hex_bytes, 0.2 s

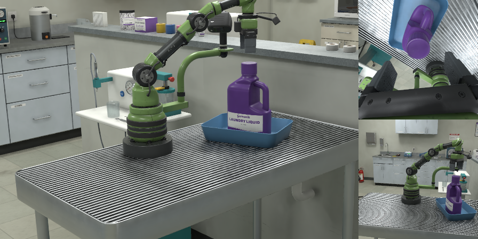R 238 302 2143, 0 100 0, 5 0 -100, 94. Camera 649, -1 25 97, 100 3 0

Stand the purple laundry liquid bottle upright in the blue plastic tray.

done
